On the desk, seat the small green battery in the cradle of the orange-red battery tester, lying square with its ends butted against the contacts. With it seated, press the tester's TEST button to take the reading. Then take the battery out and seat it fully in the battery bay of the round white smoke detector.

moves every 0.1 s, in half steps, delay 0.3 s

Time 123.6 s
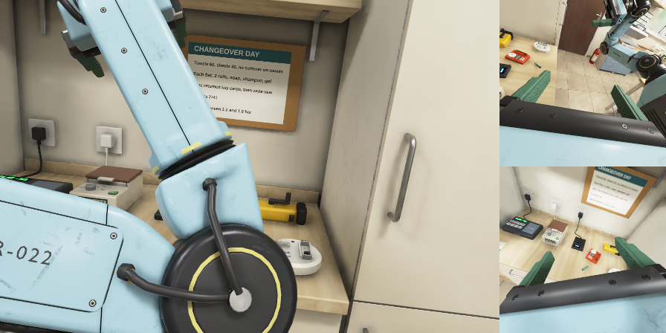C515 R461500385495537593588458522110e498543312 L383514403589531466469483406110e305554383

hold
R503502508497502501500
R509506521496506505497
R515522540489512511500
R520548559485520516490
R522572566482528519500
R518592565481532523490
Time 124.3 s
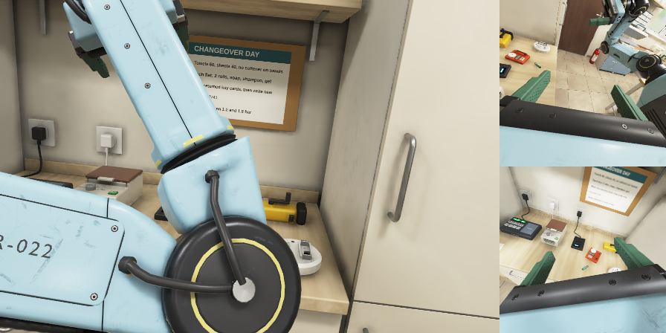C515 R462502389497541591591462520107e499540311 L383514403589531466469483406110e305554383

R516602558481534523500
R514608553481536521490
R514610548481538521500
R513612545481538521490
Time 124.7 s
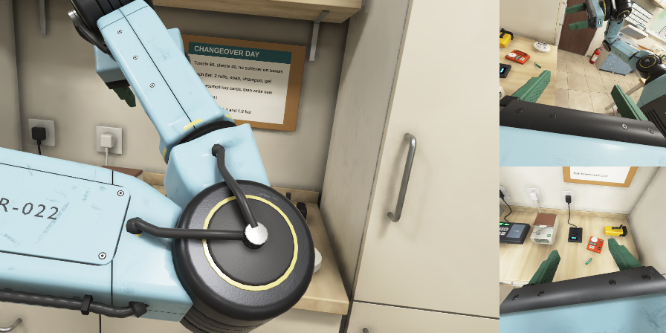C515 R467520403510554584598479502087e500535311 L383514403589531466469483406110e305554383

R514612542485538518500
R515612538485540516490
R516612536485540516500
R518614537488542515493
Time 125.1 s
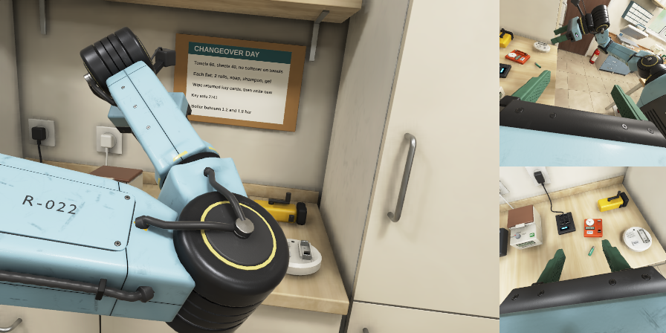C515 R470544413523566571597492477067e495545321 L383514403589531466469483406110e305554383

R521612536489542513500
R523608535489542511500
R526598533491540507500e469522537
R525584531493534506500e482502531
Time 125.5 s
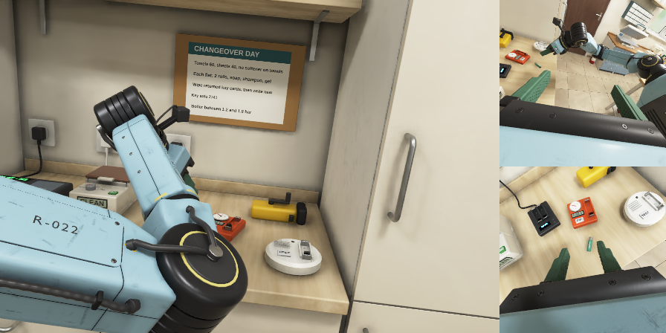C515 R474568422534576556586499448050e487557330 L383514403589531466469483406110e305554383

R523556524497524503500e489496524
R517534513497516501500
R508518507499508502500
hold
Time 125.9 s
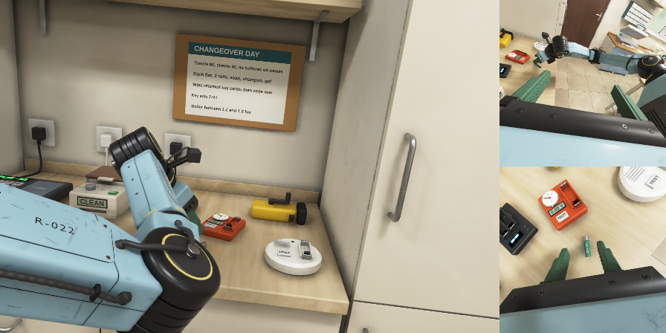C515 R480586428543580542570500429050e482559337 L383514403589531466469483406110e305554383

hold
R503500499500500500490
R508506501500498500500
R512514502500496500487
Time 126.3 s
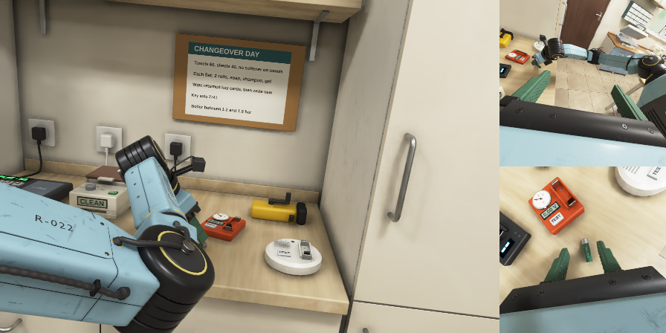C515 R481588429543581540567500426050e480560338 L383514403589531466469483406110e305554383

R509522504500496500500
R506526502500496500500
R502522501500496500500
R500516500
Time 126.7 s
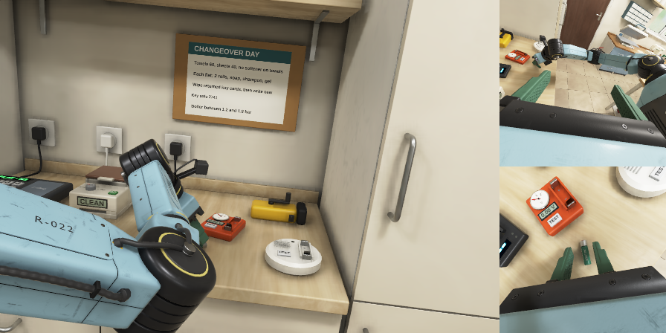C515 R483591430543581540569500427036e481560337 L383514403589531466469483406110e305554383

R500506500500498500500
R500502500
hold
hold
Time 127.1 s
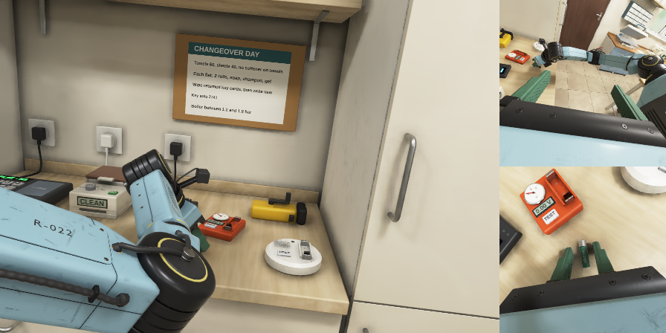C515 R483595430542581541570500429036e481561336 L383514403589531466469483406110e305554383

R500500500500500500464
hold
hold
hold
hold
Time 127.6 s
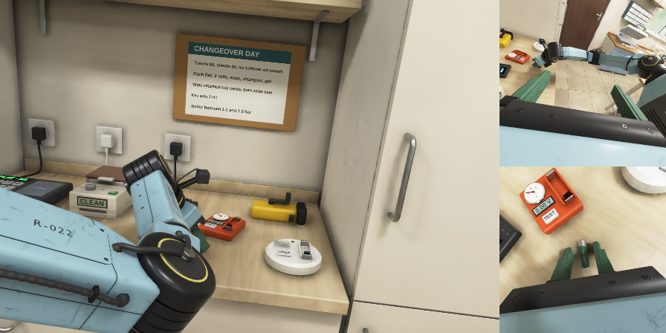C515 R483595430542581541570500429025e481561336 L383514403589531466469483406110e305554383

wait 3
R500486500
R499468502
R503440508497492503500
R509424516492484503500
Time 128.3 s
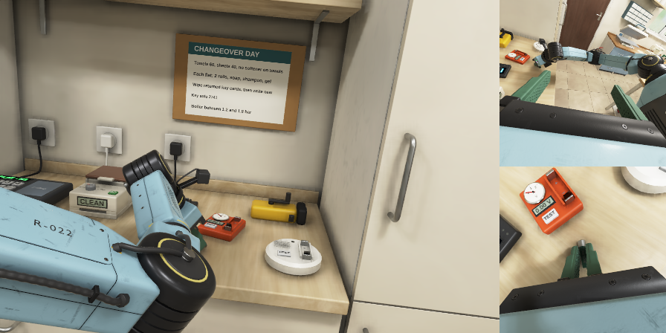C515 R483595430542581541570500429013e481561336 L383514403589531466469483406110e305554383

R524428537489476506500
R538448557488468508500
R548478572488466508500
R549504574491466507500
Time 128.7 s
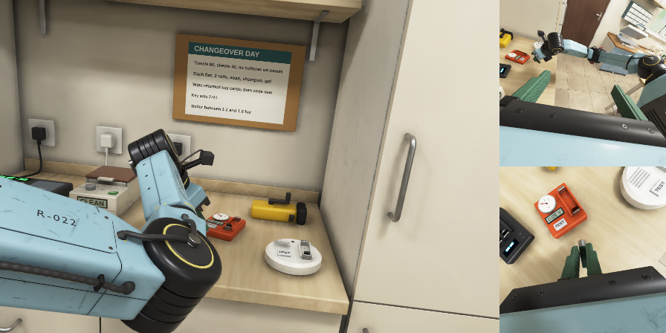C515 R484581432537583541576499435013e482554341 L383514403589531466469483406110e305554383

R544520568493470506500
R539530560494476504500
R527528542497484503500
R515522523500492500500
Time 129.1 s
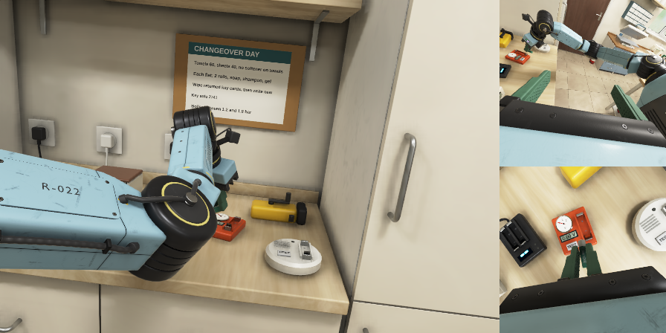C515 R495578447521589541589499455013e476546353 L383514403589531466469483406110e305554383

R507514509
hold
R500502500498500499500
hold
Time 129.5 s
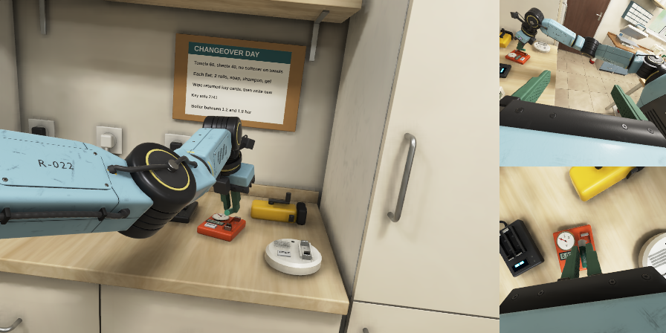C515 R500583455515590541594500465013e471542361 L383514403589531466469483406110e305554383

hold
hold
R504502501
R506504500
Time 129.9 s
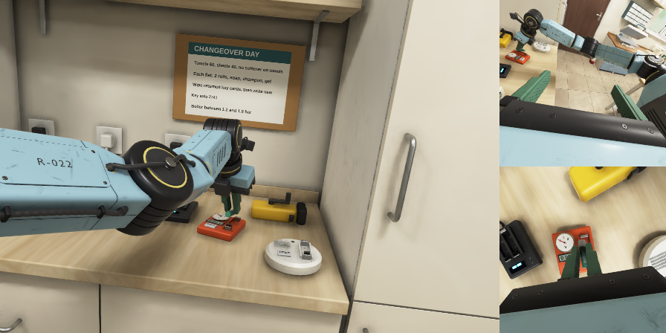C515 R500583455516590541594500465013e470541361 L383514403589531466469483406110e305554383

R506508500
R506510500500502500500
R504510501
R501510503
R499510502
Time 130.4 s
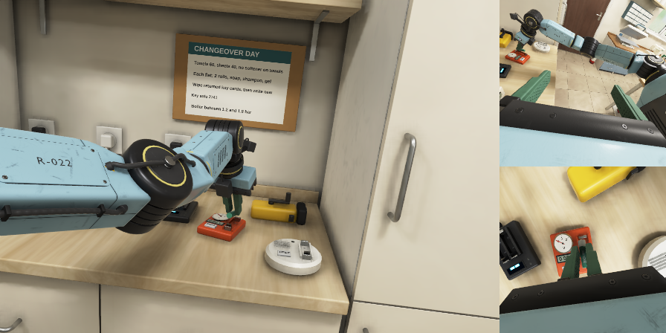C515 R501584455516590541593500464013e470541362 L383514403589531466469483406110e305554383

R499510502502500501500
R502510501507500498500
R502510501515500495500
R501508498520500493500
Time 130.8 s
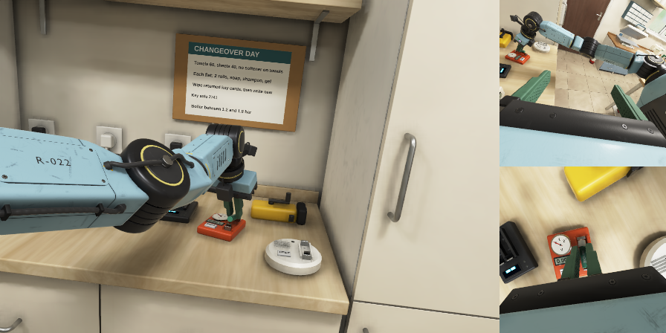C515 R501587455516590541593500464013e469542362 L383514403589531466469483406110e305554383

R501508498520500493500
R500508500515500495500
R500510500
R500510500503500499500
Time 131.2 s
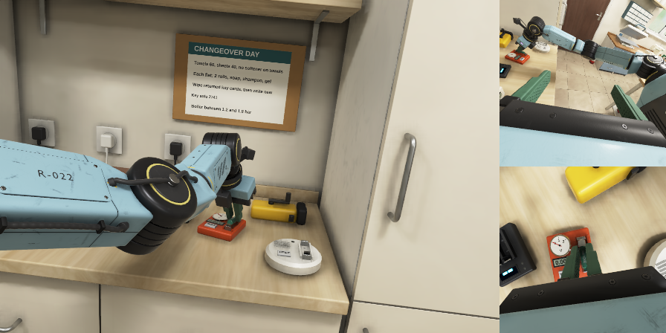C515 R501588455520584551593500464013e474549354 L383514403589531466469483406110e305554383

R500514500
hold
R502502501500500500500
R500502500
